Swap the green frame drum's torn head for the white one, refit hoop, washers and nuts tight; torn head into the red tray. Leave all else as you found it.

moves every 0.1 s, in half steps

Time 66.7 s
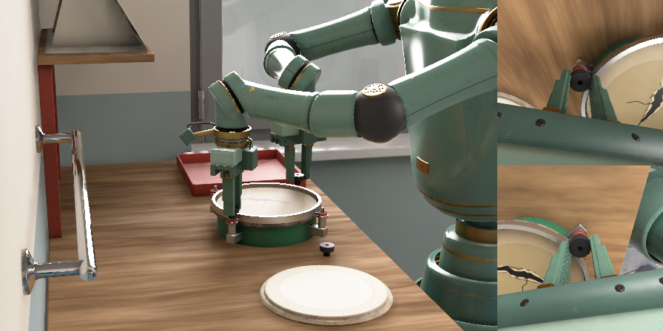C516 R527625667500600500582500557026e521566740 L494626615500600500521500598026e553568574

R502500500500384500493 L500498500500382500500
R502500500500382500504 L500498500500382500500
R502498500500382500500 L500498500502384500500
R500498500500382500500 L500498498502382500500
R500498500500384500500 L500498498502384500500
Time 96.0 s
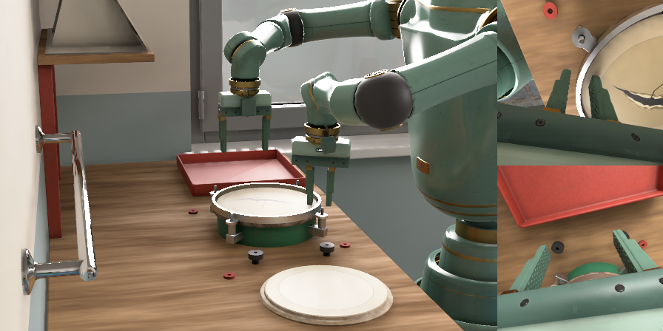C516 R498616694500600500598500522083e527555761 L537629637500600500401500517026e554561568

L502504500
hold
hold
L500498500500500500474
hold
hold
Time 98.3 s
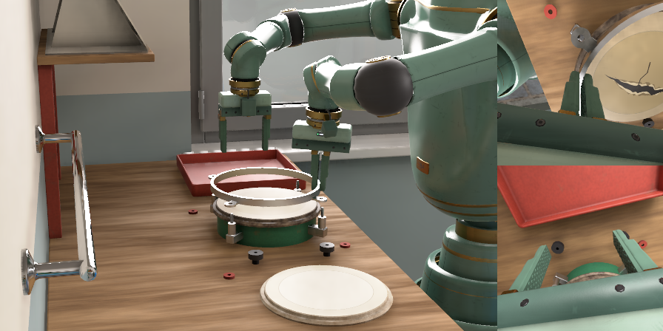C516 R499616694500600500598500522083e527555761 L535621636497600500402497518005e553556567

L462496477
L442496464
L426498455
L419498449
L415496448
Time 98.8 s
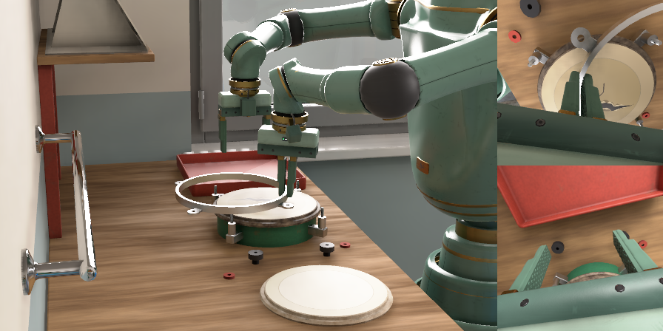C516 R498616694500600500598500522083e527555761 L517621625498600501402498518005e555556563

L415494448
L415496448
L417496450
L419498451
L421502451
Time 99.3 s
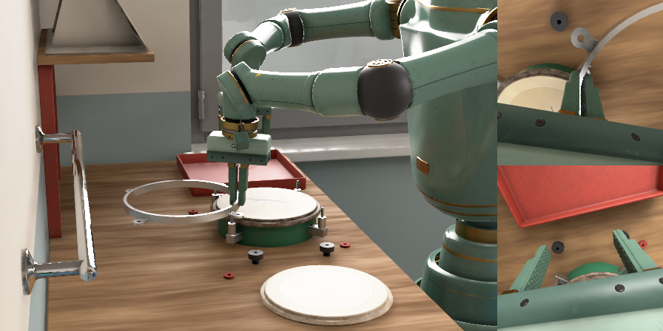C516 R498616694499600500598500522083e527555761 L494621611498600501402498518005e554557567

L431516460
L451534471
L469552483
L485568493
L494568499
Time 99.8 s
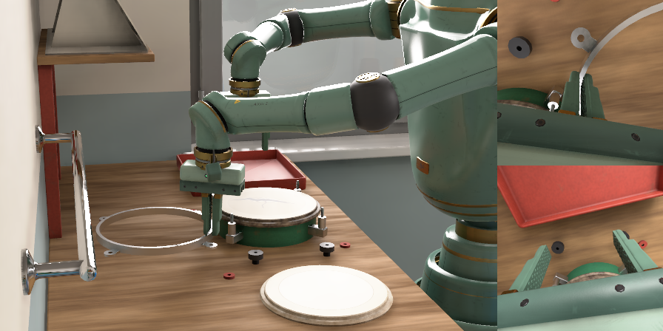C516 R498616694500600500598500522083e527555761 L484634604497600501402497518005e551564576

L500556502
L500538502
L499520504
L502506502
hold
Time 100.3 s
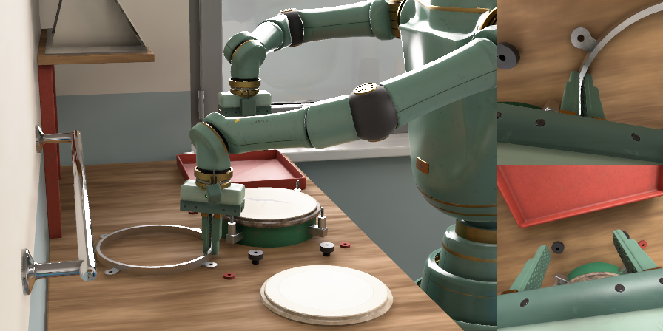C516 R498616694500600500598500522083e527555761 L484642605497600500402497518005e551569580

hold
L500498500
hold
L500498502500500500520
hold
hold
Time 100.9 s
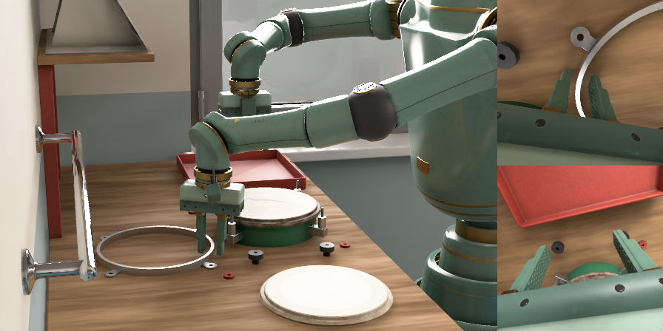C516 R498616694500600500598500522083e527555761 L484642605497600500402497518025e551569580

hold
R502494500 L502496498
R502488500 L502486498500498500500
R500484498 L502466498500494500505
R501482494 L504442499500490500500
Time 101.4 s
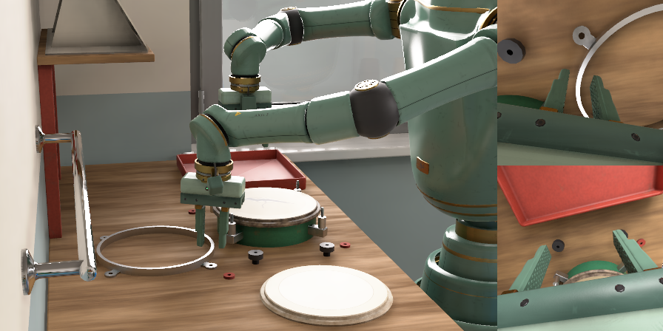C516 R499614694500600500598500522083e527554761 L484637605497600500401497515030e551567578

R504486484500498500500 L514428493500484500508
R506494473500496500500 L528424486502478498500
R509504451500492500500 L547438476502474498509
R513510423500488500500 L570462464500472498500e538470421
R517512405500486500500 L586484456501470496510
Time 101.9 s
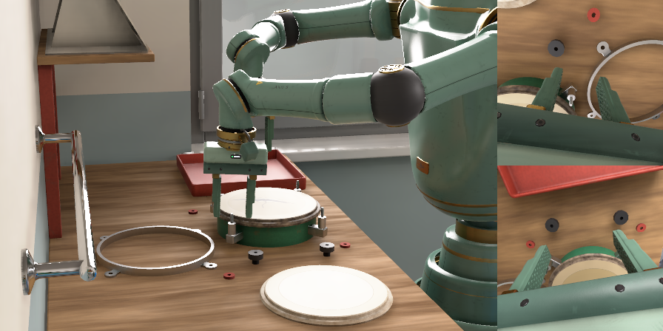C516 R500614683500600500596500528083e523555752 L494622600496600500400496495047e557558562

R520512396500484500500 L597492450501470496500
R520514392500484500500 L602498449501472496509
R521514390500484502500 L602500447501470496500
R519516389500482502500 L604500448501470496509
R518514391498482502500 L604500448501472496500
